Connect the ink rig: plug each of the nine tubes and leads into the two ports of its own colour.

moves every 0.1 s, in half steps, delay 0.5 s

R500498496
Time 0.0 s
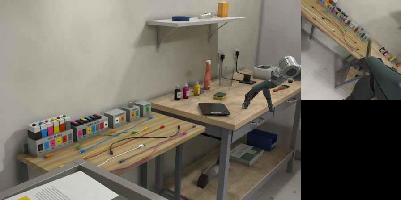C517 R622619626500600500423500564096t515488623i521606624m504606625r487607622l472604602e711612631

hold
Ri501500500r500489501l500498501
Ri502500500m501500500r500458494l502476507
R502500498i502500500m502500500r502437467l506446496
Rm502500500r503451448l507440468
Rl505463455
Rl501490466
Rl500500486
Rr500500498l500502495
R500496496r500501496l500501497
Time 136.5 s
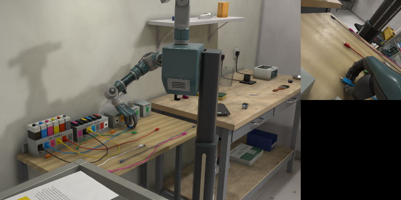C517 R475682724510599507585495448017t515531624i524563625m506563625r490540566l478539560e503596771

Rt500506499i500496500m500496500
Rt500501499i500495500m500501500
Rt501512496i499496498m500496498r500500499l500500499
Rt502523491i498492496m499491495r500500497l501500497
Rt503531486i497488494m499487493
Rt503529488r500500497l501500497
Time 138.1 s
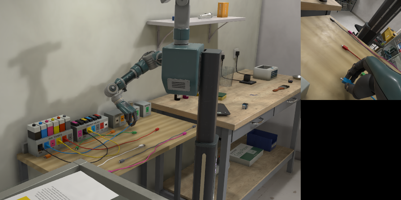C517 R476675720509599507588495452005t515537624i523557625m506557625r490540559l479539554e502593771

R480482387500454500500t502520492
R452486397498454500500t503521492l500501500
R431488411498454500500t502519492r500501500l500501500
R416492424498454500500t502518493i498490496m499491496
R404500451498452500500
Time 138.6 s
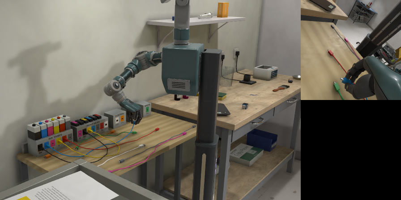C517 R481665694507599509599495486005t515537624i523557625m506557625r491541557l479540551e483594754

R397508488498448500500t503522492i498489496m499489495
R402518525500450502500t503524490i497488495m499488494e489498455
R414524555500456502500t504527488i497486494m499487493
R431526563500466502500
R446526556500476502500
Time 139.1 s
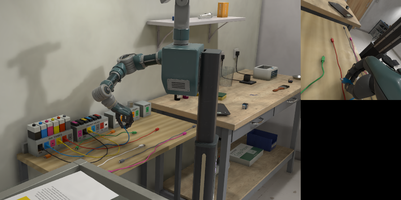C517 R464662670503599510595494529005t515537624i524557625m507557625r490543556l478542551e466593723

R463526539500484502500
R478522524e504514502
R491514511e504520500
Rt503519492i498490496m499490495e502510500
Rt503518493
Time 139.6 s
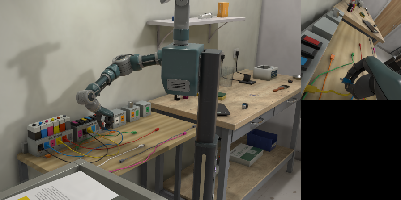C517 R441667679500600510577494563005t515537624i524557625m507557625r490543556l478542551e464592717

R502500498500500502500
Rm499491496
hold
hold
hold
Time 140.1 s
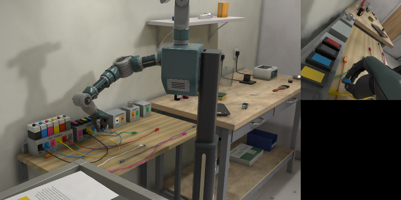C517 R436672683499600510574494567005t515537624i524557625m506557625r490543556l478542551e465594718

hold
hold
R490502507500498500500e502510498
R481506513502494502500e506520498
R483506513e504516498
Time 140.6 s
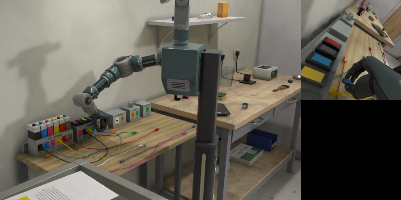C517 R436672683499600510574495567005t515537624i524557625m506557625r490543556l478542551e465594718

R489502509
R491498509
R490498507
R492500505
R492500505
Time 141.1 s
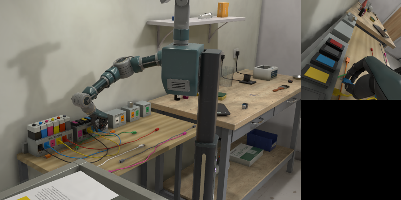C517 R433673685498599510572494569005t515537624i524557625m506557625r490543556l478542551e466597718

Rt503519493i497489496m500490495
Rt504522491i497488495m500488494
Rt505525489i497486494m500487493
Rt505526489
R496500502t505526488
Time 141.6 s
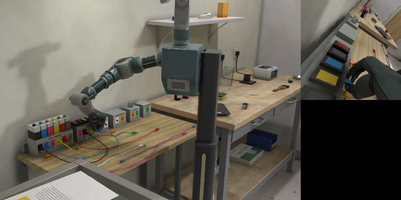C517 R431673687498599510572494569005t515537624i524557625m506557625r490543556l478542551e465597717

R494500504m498486493
R490500507
R489498509
R487498511e502508500
R485500513e504512502
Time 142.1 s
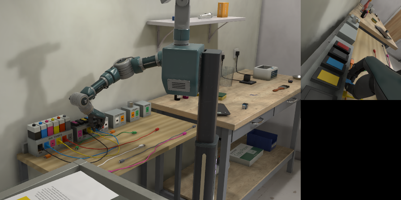C517 R431673687498599510572494569005t515537624i523557625m507557625r490543556l478542551e465597717

R485500515e504510502
R489500511
hold
hold
R496500502
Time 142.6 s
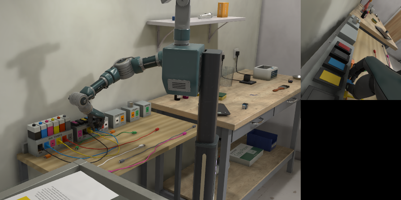C517 R429672688499600510572494569005t515537624i523557625m506557625r490543556l478542551e466598717

R502498498e498492502
R504498498e498488504
Re498494502
hold
hold
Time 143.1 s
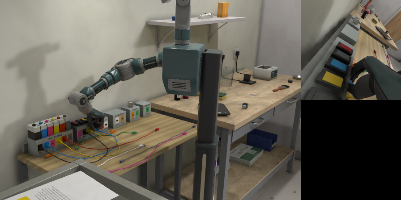C517 R429673688499600510572494569005t514538624i523557625m506558625r490543556l478542551e466599717

R500498500500500500500t504519493i498489496m499489495
Rt501507498i500496499m500496498
Rt500499500i500501500m500501500
Rt500499500i500501500
Rt500499500i499502500m500501500
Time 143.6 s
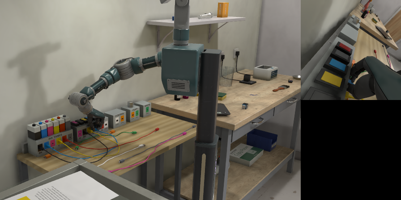C517 R429672688498599510572494569006t515537624i523558625m506557625r490543556l478542551e466598717

Rt500498500i500502500m500502500
Rt500497500i500503500m500503500
hold
Ri500500499
Ri500499500
Rt501499500
R504496496
R508490495e496486500
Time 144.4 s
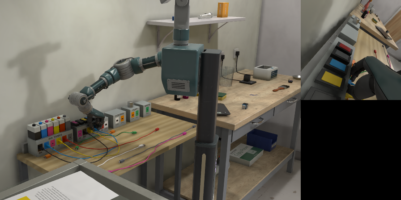C517 R429672688498599510572494569013t515533624i523562625m506561625r490543556l478542551e466598717

R517478491500504500500e494474504
R529472488500512500500t500499500i500501500r500500503l501498502e493466509
R542480493500526500500r500499504l500499503e495468516
R546488505500542500500m500501500r500498507l501498506e502474532
R553494514500552500500l500499504e509488545
R557498518500558500500t500499500i501501500r500501503
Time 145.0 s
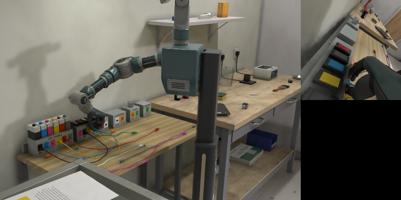C517 R431670687498599510573495568014t515532624i523561625m506562625r490543556l478542551e465595718

R557500518500560500500r500500502l500500502
R557500518500560498500r500500502
R557498518500560498500r500499502
R559498518500560500500l501500501
R557500518500560500500
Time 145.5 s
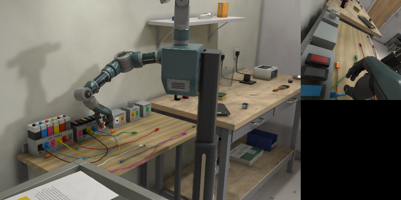C517 R443667689501599511593495536016t515531624i523562625m506563625r490541563l478540557e467589729

R557500518500560500500
R557502518500560500500l500499501e568516575
R557506518500560498500
R558510520500558498500
R553514518500556500500
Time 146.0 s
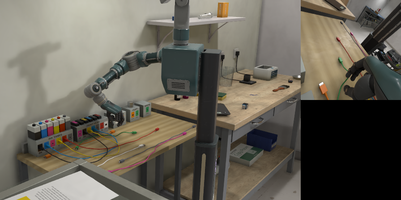C517 R459667695506599509598496481017t515531624i524563625m506563625r490541566l479540559e478592749

R543520513502548500500
R531524508500538498500
R516528503500528500500
R506528502500518500500
R502518498500508500500
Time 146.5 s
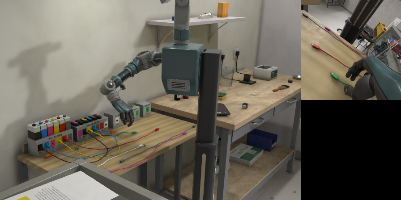C517 R474669700510599505574496433017t515531624i524563625m506563625r490540566l479539560e498594768

hold
hold
hold
R502500500498498504500
R504502500496496506500
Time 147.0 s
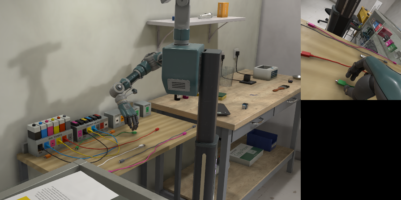C517 R479676701512599503556496417017t515531624i524563625m506563625r490540566l479539560e506597772

R508506501493492511500
R510508501491490513500
R510506499493492511500
R506506500494494506500
R502510500
R502516498
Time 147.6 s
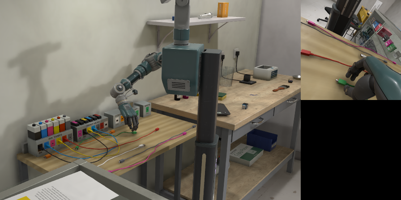C517 R479676701508600501558496419017t515531624i524563625m506563625r490540566l479539560e508597773

R502518496
R502516498
R502508498500500502500
R502502498
hold
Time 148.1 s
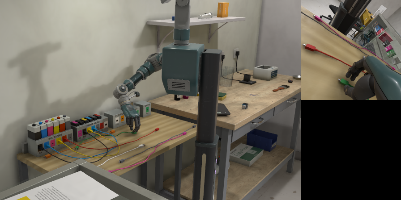C517 R480679702502600495563495422017t515531624i524563625m506563625r490540566l479539560e510598774

hold
Rt500504500i500495500m500495500
hold
Ri500494500m500495500
Rt500503500i500494500m500495500
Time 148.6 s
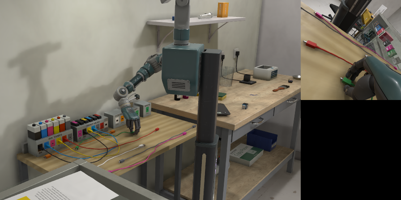C517 R480682701501600495563495422017t515531624i524563625m506563625r490540566l479539560e510599774

Rt500499500i499499500m500495500
Rt500501500i499498499m500499499
Rt501512496i498494497m500496497r500500499l500501499
Rt502524491i498489496m500492495r500500497l501500497
Rt503530487i497486494m499488493l501500497
Rt504528488m499487493r500500497l501501497
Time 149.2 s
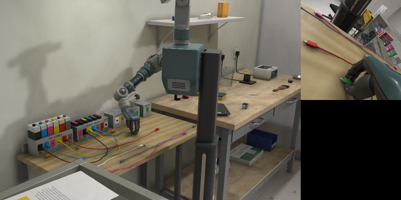C517 R480682701501600495563495422008t515533624i525557626m506557626r490540566l479539560e510599774

R502492498t504527488i497485494r500500497l501501497
R502482498r500500497
R500474498i497484494r500500497l500500498
R500472498
R502478496t504528488m498486493r500501497l500500498
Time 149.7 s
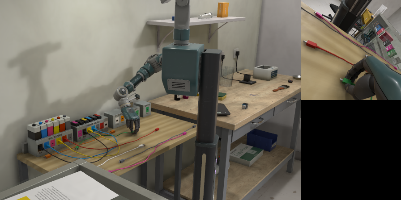C517 R480682701501600495563496422005t515536623i523556625m506556625r490540563l479539557e510599774

R502488496
hold
Ri497483493m498485493r499501499l500501499
hold
R502500498
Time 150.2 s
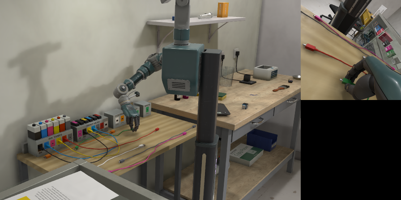C517 R480676702501600495563496422005t515536624i523555626m507556625r490540559l479540553e511597775

Rr500501499l500501499
R504494502500498500500
R509486507502494500500
R520478521502486500500
R535474536502474498500
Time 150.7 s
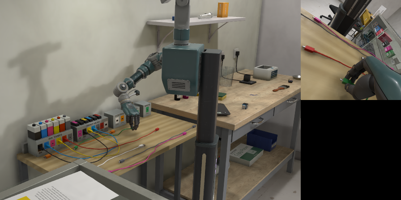C517 R480676701501600495563496422004t514535624i524555626m504555625r490542557l479541551e511597775

R550476556502462498500
R564482573504452498500e538470521
R573492585506446498500e542470521
R577496589506442500500
R579500590506440500500
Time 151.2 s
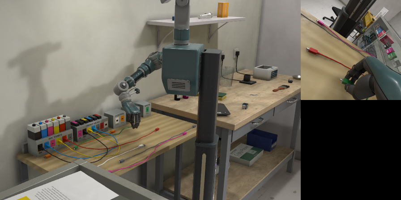C517 R483672705502600496568496427004t514535624i524555626m504554625r490543556l478542551e514594777

R579502590506438500500
R579504590508438497500
R579504592508440497500
R577502591508440499500
R573500585506440500500
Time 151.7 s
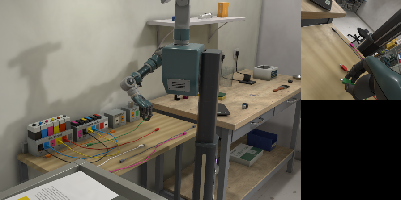C517 R503669729503600501596497471004t514535624i524555626m504554625r490543556l478542551e527587783

R557498570506440500500
R538496553508440499500
R506490524508448499500
R475486492506458500500
R464488477502468502500e462504503
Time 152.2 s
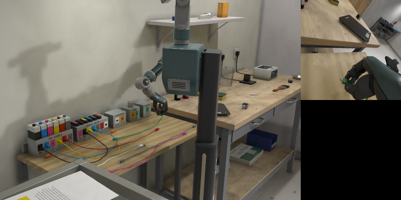C517 R523670754502600506596497526004t514535624i524555626m504554625r490543556l478542551e550582785

R468490478502478502500e466502503
R483492485502488500500
R495498492
hold
hold
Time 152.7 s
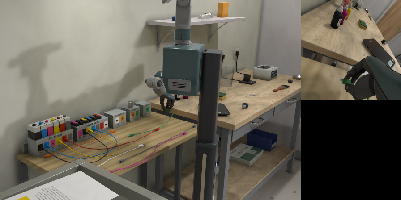C517 R524668759498599510578495562004t514535624i524555626m504554625r490543556l478542551e553581785

R490502505
R479504516498502500500
R468508526
R462510533498502498500
R460512533498502498500
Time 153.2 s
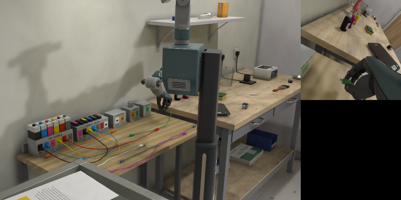C517 R520667757497599511573495568004t514535624i524555626m504554625r490543556l478542551e549581785

R462514529
R474512522
R485508513
R494504504
hold
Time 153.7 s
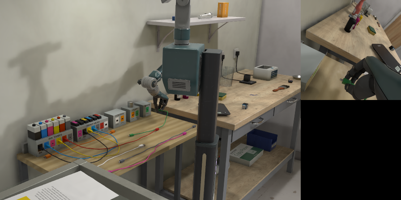C517 R513669764498600509574495567004t514535624i524555626m504554625r490543556l478542551e547581785

hold
R496500500506498504500
R492504505511496509500
R490506505511494513500
R490504505511494511500
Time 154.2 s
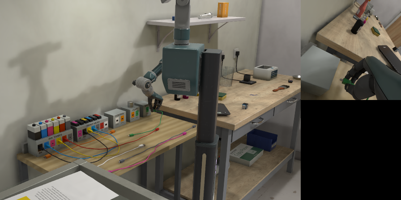C517 R507672768499600509574495567004t514535624i524555626m504554625r490543556l478542551e544582785

R490502507509496507500
R488500507
R490498507
R492498505
R492498505
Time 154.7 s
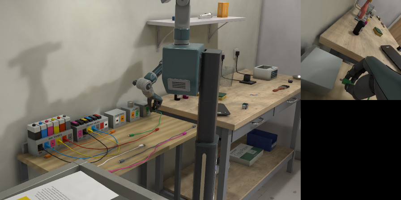C517 R505673770491599515572496569004t514535624i524555626m504554625r490543556l478542551e544583785

R490498505
hold
hold
hold
R494498502
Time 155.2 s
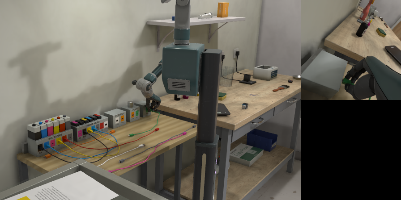C517 R502673772490598517572495570004t514535624i524555626m504554625r490543556l478542551e543583785

R490498505
R486498505
R486498505
R486498505
R484496507500500502500
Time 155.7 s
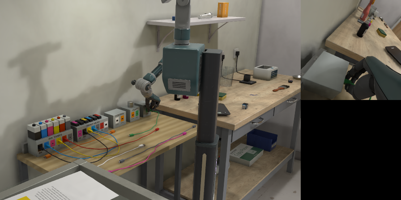C517 R502673773490598517572495570004t514535624i524555626m504554625r490543556l478542551e542583785

hold
hold
R494498500t505530487r500501500
R504498496
R504498496
